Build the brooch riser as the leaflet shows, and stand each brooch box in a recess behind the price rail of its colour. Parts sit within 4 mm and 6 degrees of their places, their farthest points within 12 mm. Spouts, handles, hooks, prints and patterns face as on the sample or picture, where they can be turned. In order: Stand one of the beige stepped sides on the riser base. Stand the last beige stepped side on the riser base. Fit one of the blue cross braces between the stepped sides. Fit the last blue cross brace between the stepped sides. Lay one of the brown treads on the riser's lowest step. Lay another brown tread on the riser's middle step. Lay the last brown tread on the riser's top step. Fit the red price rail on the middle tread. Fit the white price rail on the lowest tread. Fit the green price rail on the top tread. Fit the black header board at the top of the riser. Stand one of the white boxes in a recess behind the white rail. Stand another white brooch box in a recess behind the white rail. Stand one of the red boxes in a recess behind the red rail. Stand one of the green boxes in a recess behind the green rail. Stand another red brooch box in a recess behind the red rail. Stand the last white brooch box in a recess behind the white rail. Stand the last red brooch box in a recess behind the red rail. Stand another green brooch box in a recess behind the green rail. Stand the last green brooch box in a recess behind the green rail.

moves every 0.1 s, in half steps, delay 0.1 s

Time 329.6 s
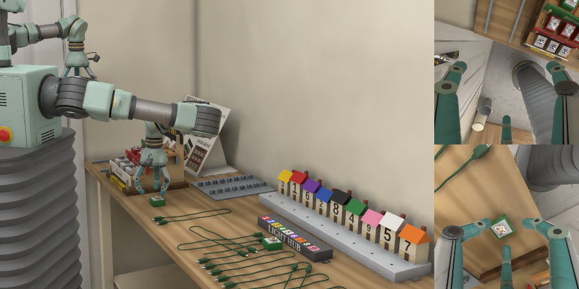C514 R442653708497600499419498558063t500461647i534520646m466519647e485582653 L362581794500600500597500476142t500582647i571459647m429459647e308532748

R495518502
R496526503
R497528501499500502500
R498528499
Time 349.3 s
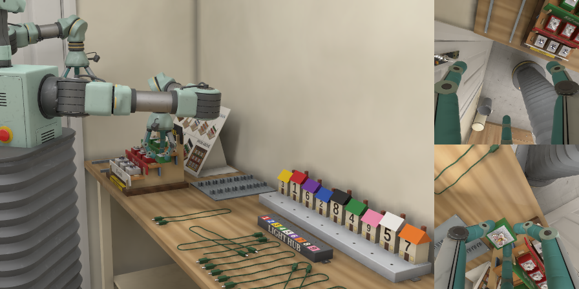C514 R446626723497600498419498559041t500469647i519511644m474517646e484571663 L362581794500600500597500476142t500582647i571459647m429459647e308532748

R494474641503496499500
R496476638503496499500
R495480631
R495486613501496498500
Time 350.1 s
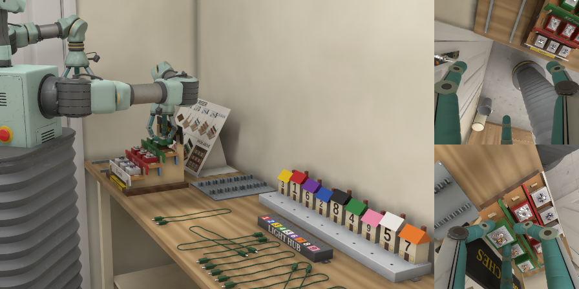C514 R445621763497600498417499556041t500469647i519511644m473516647e467567696 L361581795500600500597500476142t500582647i571459647m429459647e308532748

R498512499
hold
R496500498
hold
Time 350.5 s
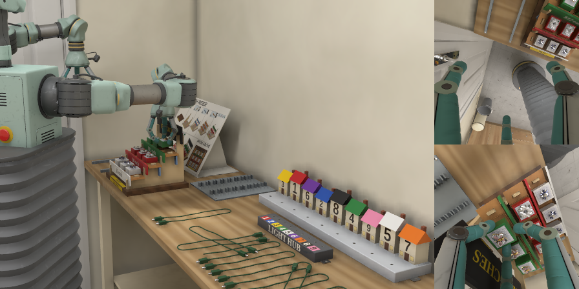C514 R445624764497600498417499556041t500469647i519511644m473516647e466568697 L362581794500600500597500476142t500582647i571459647m429459647e308532748

hold
R499498497
R499500497
R499504497501500503500
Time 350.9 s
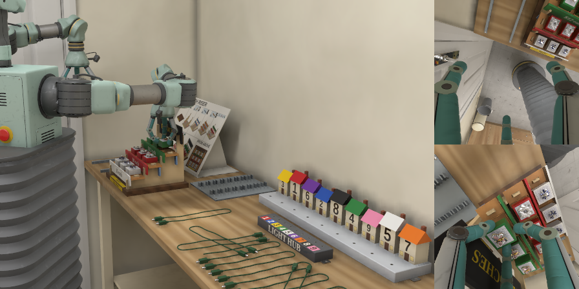C514 R445624764497600498417499556041t500469647i519511644m473516647e466568697 L362581794500600500597500476142t500582647i571459647m429459647e308532748

R499508497
R499512497501500503500
R499512497501500503500
R499512497
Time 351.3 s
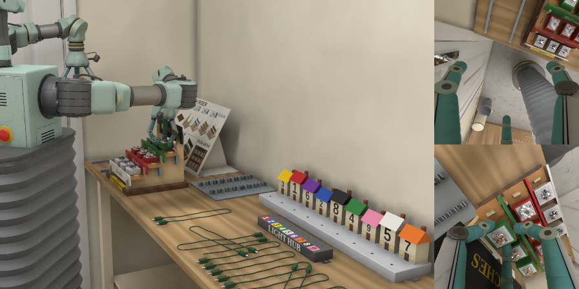C514 R445626764496600499417497556041t500469647i519511644m473516647e466569697 L362581794500600500597500476142t500582647i571459647m429459647e308532748

R497510496
R497510496
R496510498
R496508498
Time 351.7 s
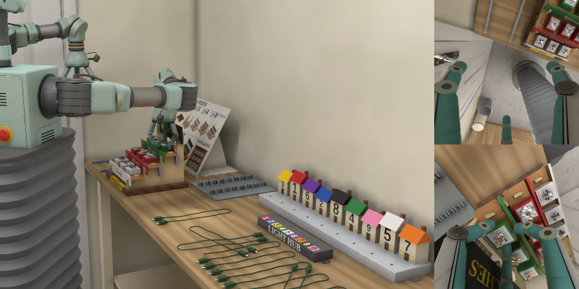C514 R445628764495600499417496556041t500469647i519511644m473516647e467571696 L362581794500600500597500476142t500582647i571459647m429459647e308532748

R496504498
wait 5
Rt500503499m503496499
R498500499t500500499m501500500
Rt500498500i501501500m499501500
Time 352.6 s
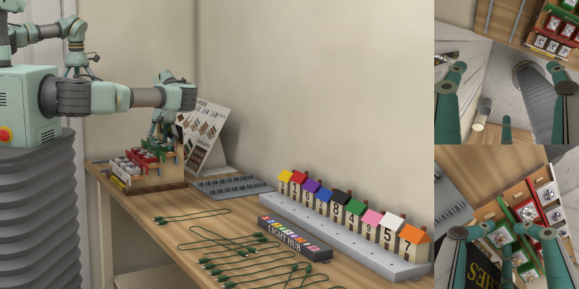C514 R445629764495600499417496556041t500468646i519511644m473517647e466571696 L362581794500600500597500476142t500582647i571459647m429459647e308532748

R498498499t500497500i503502500m497501500
Rt500497500i504502500m496501500
R496492498t500493500i510506501m493503500
R496482498t500495500i511506502m492503500
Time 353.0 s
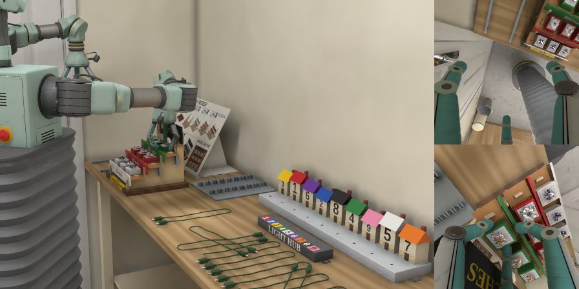C514 R445629765495600499417496556047t500465646i522513644m471517647e466572696 L362581794500600500597500476142t500582647i571459647m429459647e308532748

R496472495t500497500i509505502m493504500
R495460484500498500500i506503502m494503500
R492452469500494500500m501500500
R488450442500490500500
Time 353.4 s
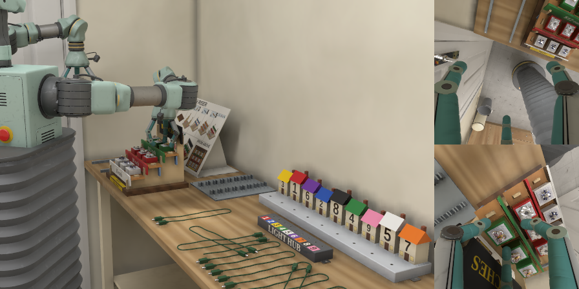C514 R445625763495600499417496555064t500461646i532519646m463521647e467570696 L362581794500600500597500476142t500582647i571459647m429459647e308532748

R483454419498486499500i501501500
R480460399500482500500m502499500
R477464389500480500500
R477466384500480500500
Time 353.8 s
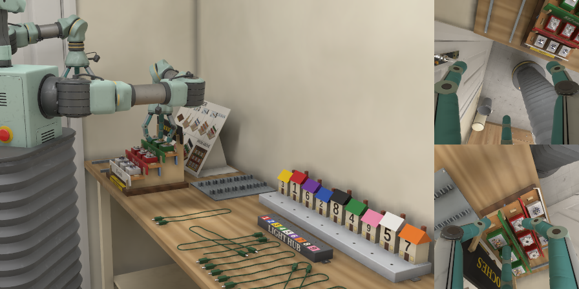C514 R443618751495600499413497548063t500461646i533519647m466520647e473566688 L362581794500600500597500476142t500582647i571459647m429459647e308532748

R477466384497480501500
R478468391497482501500
R480472404497484501500
R484478426498488499500
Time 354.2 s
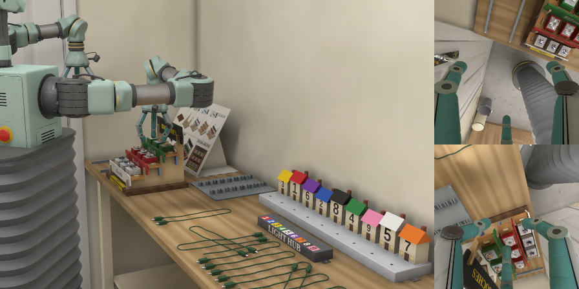C514 R439613732495600498408496538062t500461646i533520647m466520647e480564676 L362581794500600500597500476142t500582647i571459647m429459647e308532748

R488484449500490500500
R492490471
hold
hold
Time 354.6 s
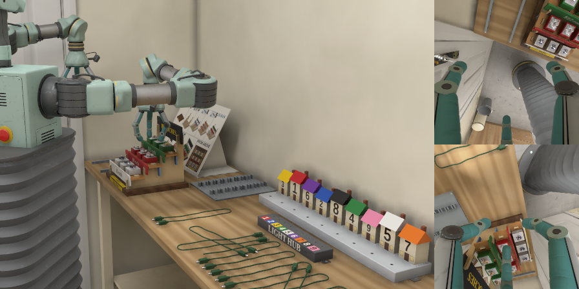C514 R438611724496600498406497533062t500461646i533520647m466520647e482563670 L362581794500600500597500476142t500582647i571459647m429459647e308532748

hold
hold
hold
hold
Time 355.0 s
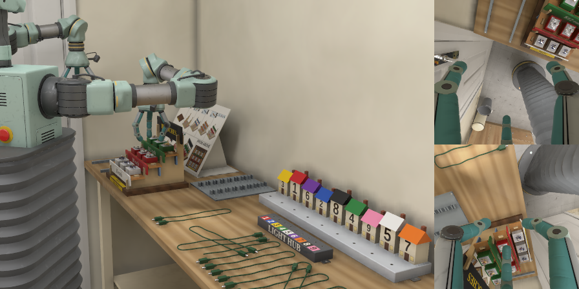C514 R438611724495600498406496533062t500461646i533520647m466520647e482563670 L362581794500600500597500476142t500582647i571459647m429459647e308532748

hold
hold
hold
hold
